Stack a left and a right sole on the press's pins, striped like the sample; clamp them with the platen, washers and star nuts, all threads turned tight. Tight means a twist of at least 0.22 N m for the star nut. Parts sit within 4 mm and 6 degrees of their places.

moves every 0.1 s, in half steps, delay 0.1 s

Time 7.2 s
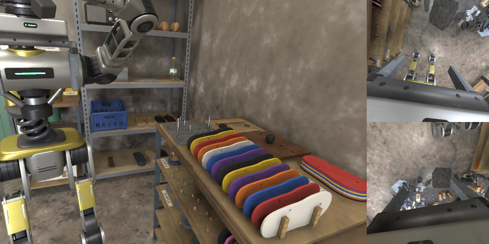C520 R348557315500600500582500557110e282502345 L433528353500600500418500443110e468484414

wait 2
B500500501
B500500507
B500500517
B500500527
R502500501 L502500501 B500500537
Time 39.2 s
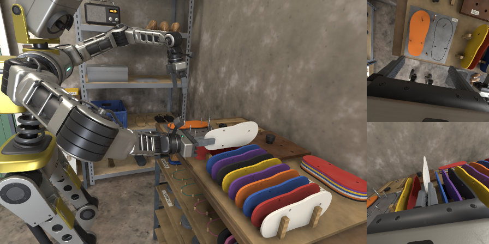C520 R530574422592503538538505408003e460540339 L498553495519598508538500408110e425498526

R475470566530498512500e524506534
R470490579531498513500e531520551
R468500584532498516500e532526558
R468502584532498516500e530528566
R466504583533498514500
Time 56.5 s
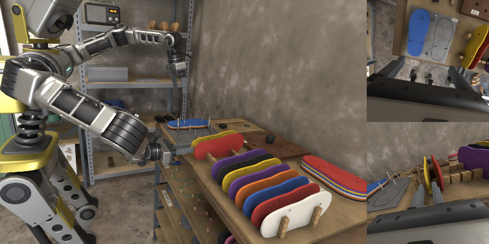C520 R516598441593502538538500407020e470552364 L498553495519598508538500408110e425498526

R533502514
R520500510
R507500504
R502500501
hold
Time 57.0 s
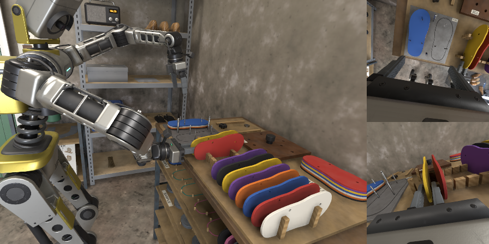C520 R521598444592502538538500408020e472551367 L498553495519598508538500408110e425498526

hold
R500500500500500500480
hold
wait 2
R500498500
R500490500
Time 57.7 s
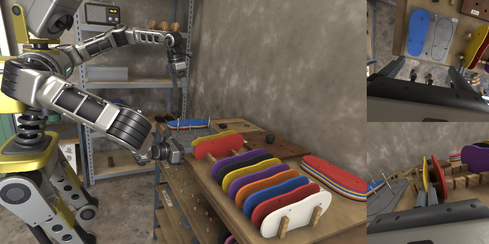C520 R521598444592502538538500408003e472551367 L498553495519598508538500408110e425498526

R500476500
R500452500
R499432502
R496420507505500503500
R494420517514498507500e503462488
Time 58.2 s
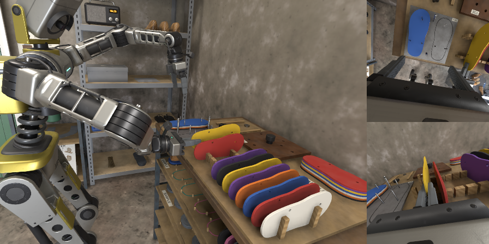C520 R521587444592503538538501408003e472544363 L498553495519598508538500408110e425498526

R489438532524498510500e506476505
R482460547530500512500
R476482557533500514500
R475496564533498514500
R474502567533498514500
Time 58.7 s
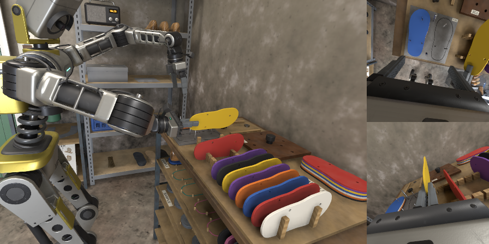C520 R517575455592503539537528411003e474544369 L498553495519598508539500408110e425498526

R473502569534498517500
R473502569534498517500e501526556
R474502567533498514500
R472502566533498514500
R472502566534498517500
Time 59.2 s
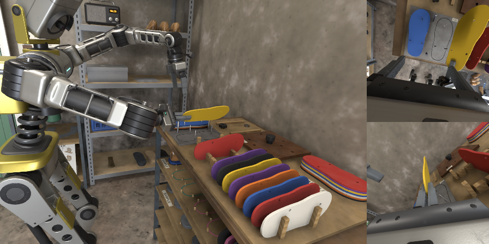C520 R510575474591503542532559426003e474553384 L498553495519598508538500408110e425499526

R473502569532498516500
R473502569533498514500
R471502568533498514500e482524560
R472502566535498515500
R474502567535498515500
